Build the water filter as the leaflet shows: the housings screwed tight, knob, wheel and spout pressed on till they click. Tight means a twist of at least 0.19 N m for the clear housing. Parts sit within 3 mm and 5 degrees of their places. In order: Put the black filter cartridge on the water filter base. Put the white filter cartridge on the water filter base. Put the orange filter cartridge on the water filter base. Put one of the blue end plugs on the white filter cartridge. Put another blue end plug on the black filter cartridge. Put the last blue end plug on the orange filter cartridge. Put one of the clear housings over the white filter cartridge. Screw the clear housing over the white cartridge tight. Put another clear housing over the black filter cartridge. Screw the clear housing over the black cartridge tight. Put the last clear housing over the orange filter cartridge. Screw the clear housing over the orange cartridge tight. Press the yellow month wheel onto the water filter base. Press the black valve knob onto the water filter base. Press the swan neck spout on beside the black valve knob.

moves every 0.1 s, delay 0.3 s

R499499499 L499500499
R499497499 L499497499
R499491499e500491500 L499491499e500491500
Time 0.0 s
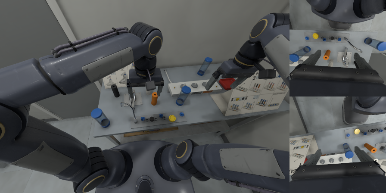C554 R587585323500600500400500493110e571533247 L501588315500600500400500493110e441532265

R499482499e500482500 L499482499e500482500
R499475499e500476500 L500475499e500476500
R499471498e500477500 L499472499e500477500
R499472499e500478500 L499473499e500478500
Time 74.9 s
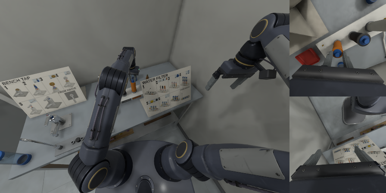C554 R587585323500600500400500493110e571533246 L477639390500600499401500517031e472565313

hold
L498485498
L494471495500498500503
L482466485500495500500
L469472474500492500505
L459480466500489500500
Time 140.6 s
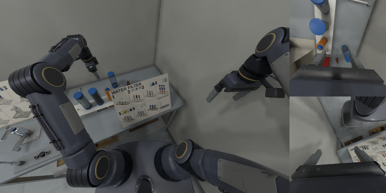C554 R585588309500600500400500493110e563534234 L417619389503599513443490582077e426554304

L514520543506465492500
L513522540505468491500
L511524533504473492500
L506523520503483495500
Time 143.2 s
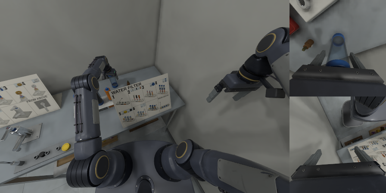C554 R585588309500600500400500493110e563534233 L427658418504596527401500517060e433583326

hold
L500485499500500500494
L500470498500499500500
L500454495500496500500
L501448489500493500500
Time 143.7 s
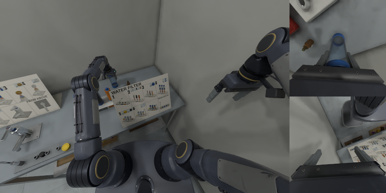C554 R585588309500600500400500493110e563534233 L427658418504596527401500517057e433582326

L501444482500488500500e510463481
L500449474500482500500
L500454466500475500500
L500460459500471500500
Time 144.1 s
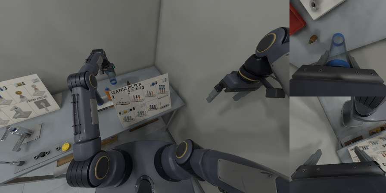C554 R585588309500600500400500493110e563534233 L427640415503596528400500510057e435571320

L501465454500467500500
L501468450499464500500
L502472450499464500500
L501472449499463500500
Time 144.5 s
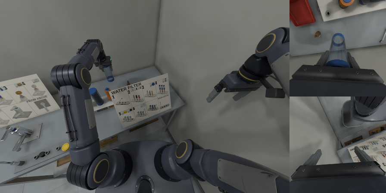C554 R585588309500600500400500493110e563534234 L427620399491596527405500468057e441552306

L501474449500464500500
L501478453500467501500
L501492468499477501500
L501506484499488500500
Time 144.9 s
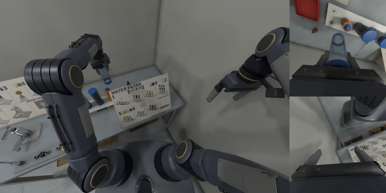C554 R585588309500600500400500493110e563534234 L427609379480596519433500426057e446541290

L500510495
L500507498
hold
hold
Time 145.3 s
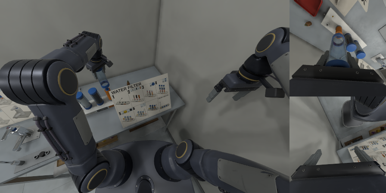C554 R585588309500600500400500493110e563534234 L428609370476596513451500413057e448538286

L500500499
hold
hold
hold
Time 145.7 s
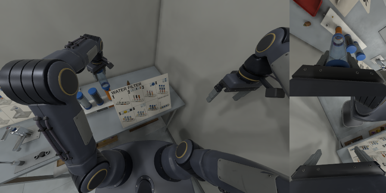C554 R585588309500600500400500493110e563534234 L428610370476596513451500413057e448538286

hold
L499508498
L498517498
L498524499
L499525499
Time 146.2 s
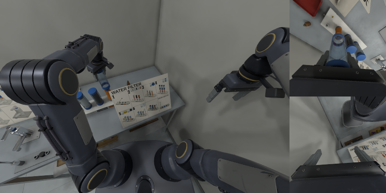C554 R585588309500600500400500493110e563534234 L428611370476596513451500413057e448538286

L499532499
L499539498
L500544499
L500543499
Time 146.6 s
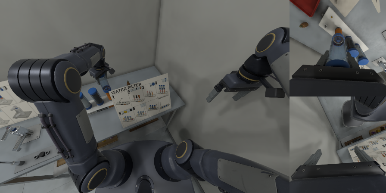C554 R585588309500600500400500493110e563534234 L427625370476596513451500413057e449540289

L500538499
L500529498
L500518499
L500511499
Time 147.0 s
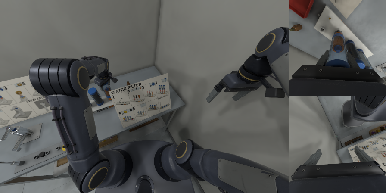C554 R585588309500600500400500493110e563534234 L427640370476596513451499413057e451544296

L500506499
L500505499
hold
hold
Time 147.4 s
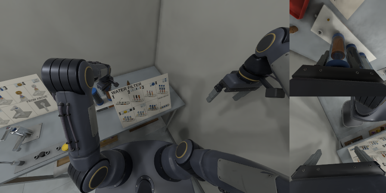C554 R585588309500600500400500493110e563534234 L427646370476596513451500413057e452546298

hold
L499500499500500500517
hold
hold
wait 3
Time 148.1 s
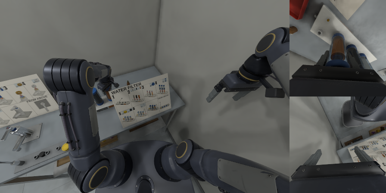C554 R585588309500600500400500493110e563534234 L427647370476596513451500413061e452546299

L500499498500495499500
L500499498499486498500
L500500497499476496500
L501500497499468495500
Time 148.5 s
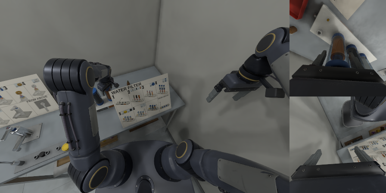C554 R585588309500600500400500493110e563534234 L427647370476596513452500412074e452546299

L501500496499462494500
L502500497500461493500
L501500497501461493497
L501500498502461493500
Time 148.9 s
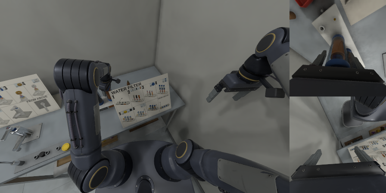C554 R585588309500600500400500493110e563534234 L428647369479598502492500400074e455549303

L502500498502461494500
L502500499503462494500
L502500499504462495500
L501500500505462495500
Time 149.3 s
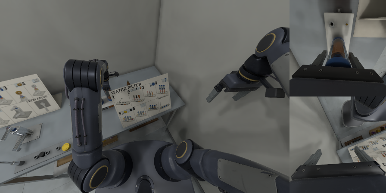C554 R585588309500600500400500493110e563534234 L428648369490599495547500412072e455552306

L501500500505468497500e507501500
L500500500504476498500
L500500499502486499481
L500499499
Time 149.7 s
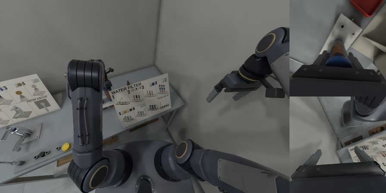C554 R585588309500600500400500493110e563534234 L429648369499600498584500446071e457552306

hold
L500499499500500500500
hold
hold
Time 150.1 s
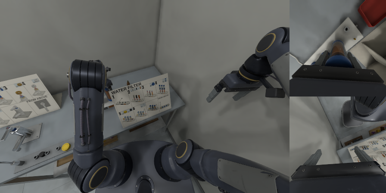C554 R585588309500600500400500493110e563534234 L429648369500600500590500457057e458552306

L499499500501500500494
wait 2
L499499499500523500500
L499499499500545500500
L499499499500557500500
L499499499500557500500
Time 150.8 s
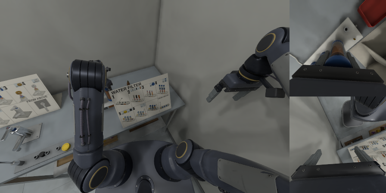C554 R585588309500600500400500493110e563534234 L429648369500600500590500455057e457552306

L499499499500557500500
L499499499500557499500
L499499499500558499500
L499499499500557499500
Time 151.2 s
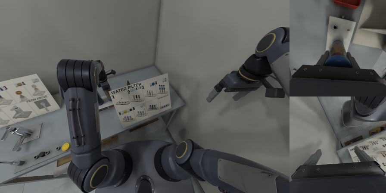C554 R585588309500600500400500493110e563534234 L429648369499600500522500403057e449550304

L499499499499558499500
L499499499499557500500
L499499499499558500500
L499499499499558500500
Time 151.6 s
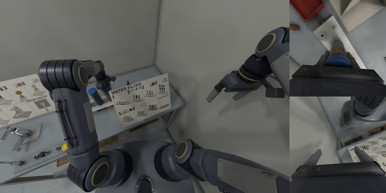C554 R585588309500600500400500493110e563534234 L429648369499600500454500411057e441549302

L499499499499558500500
L499499499499557500500
L499499499499558500500
L499499499499558500500
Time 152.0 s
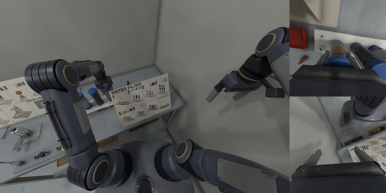C554 R585588309500600500400500493110e563534234 L429648369500600501404500472057e433550301

L499499499499556501500
L499499499499558501500
L499499499500557500500
L499499499500557500500
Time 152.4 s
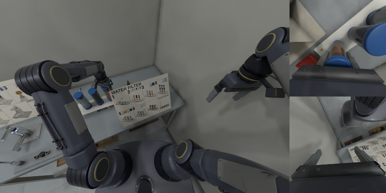C554 R585588309500600500400500493110e563534234 L429648369500600500414500551057e427551301

L499499499500558500500
L499499499500557500500
L499499499500558500500
L499499499499558500500
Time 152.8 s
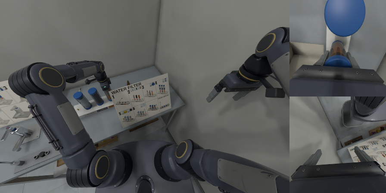C554 R585588309500600500400500493110e563534234 L429649369500600500476500597057e421553300

L499499499499558500500
L499499499499558500513
L499499499499558500500e491506501
L499499499499553500500
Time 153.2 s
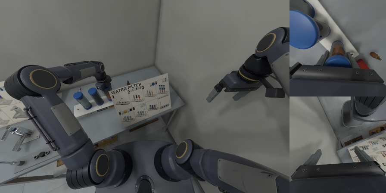C554 R585588309500600500400500493110e563534234 L429649369500600500554500584057e416555300

L500500498499535500500
hold
hold
hold
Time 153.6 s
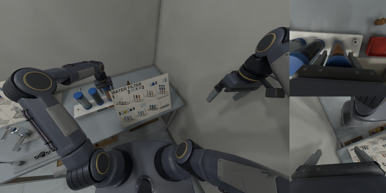C554 R585588309500600500400500493110e564534234 L429649369500600500597500523070e412557300

hold
L500500499500478500500
L500500499500455500500
L501499500500443500500
L501498499500442500500
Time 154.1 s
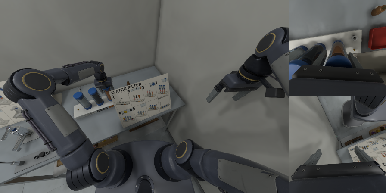C554 R585588309500600500400500493110e564534234 L429649369500600500598500520070e413557300

L500499499501442500500
L500499499501443501500
L500499499500442500500
L501499499500443500500
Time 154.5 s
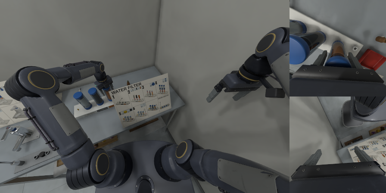C554 R585588309500600500400500493110e563534234 L429649369500600500556500583070e418554300

L500500499500442500500
L500500499500444500500
L500499499500443500500
L500499499500442500500
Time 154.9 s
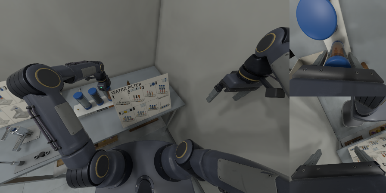C554 R585588309500600500400500493110e563534234 L429649369500600500478500598070e423552300

L500499499500442500500
L500499499500443500500
L500499499500444500500
L500499499500443500500
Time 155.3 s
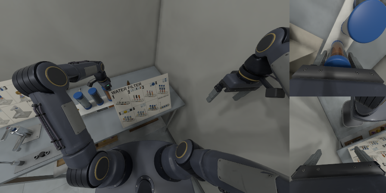C554 R585588309500600500400500493110e563534234 L429649369500600500414500551070e429551301

L499499499500442500500
L500500499500443501500
L500500499500443501500
L500499499501444500500e521499503
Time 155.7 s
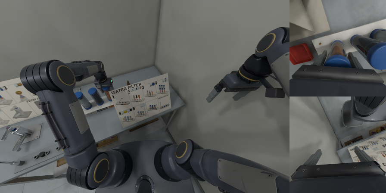C554 R585588309500600500400500493110e563534234 L429649369500600500403500474070e435550302

L500499499501443500500
L500499498500443500500
L500500498500443500500
L500499499500442500500
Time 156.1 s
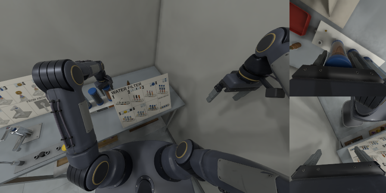C554 R585588309500600500400500493110e563534234 L429649369500600500461500408070e443550303

L500500499500442500500
L500499499500443500482
L500500499501442500500
L500499499501447501500
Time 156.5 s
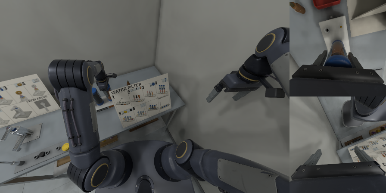C554 R585588309500600500400500493110e563534234 L429649369500600500539500408070e450551305

L499499499500464500500
hold
hold
L499499500500501500494
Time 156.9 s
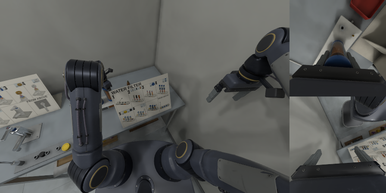C554 R585588309500600500400500493110e563534234 L429649369500600500589500455057e457552306

hold
hold
L499499500500523500500
L499499499500545500500
L499499499500557500500
